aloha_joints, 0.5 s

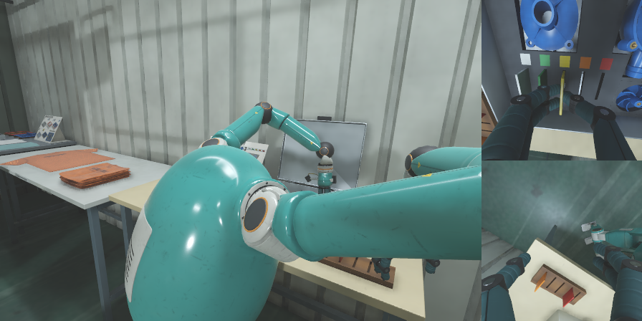R joints -16 118 47 129 -65 81 68, 329 -303 152, -1 0 -100, -96 28 1, 96, tips 0 -57 146, 12 56 147, -12 56 147. L joints 132 60 -123 98 -57 52 80, 516 160 68, 1 -15 -99, 82 56 -8, 0, tips 0 8 145, 12 -7 146, -12 -7 146. Torso joints 437. Base. Camera -191 -605 511, 37 89 -25, 92 -38 1
[2.302, 1.043, -2.145, 1.716, -0.989, 0.914, 1.397, 0.00, 0.000, 0.008, 0.145, 0.012, -0.007, 0.146, -0.012, -0.007, 0.146, -0.281, 2.064, 0.818, 2.255, -1.132, 1.410, 1.188, 0.76, 0.000, -0.057, 0.146, 0.012, 0.056, 0.147, -0.012, 0.056, 0.147, 0.437, 0.000, 0.000, 0.000]

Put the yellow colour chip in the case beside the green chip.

[2.301, 1.034, -2.147, 1.706, -0.988, 0.930, 1.396, 0.00, 0.000, -0.011, 0.135, 0.012, 0.008, 0.139, -0.012, 0.008, 0.139, -0.280, 2.062, 0.819, 2.255, -1.132, 1.411, 1.188, 0.76, 0.000, -0.058, 0.146, 0.012, 0.057, 0.146, -0.012, 0.056, 0.146, 0.437, 0.000, 0.000, 0.000]
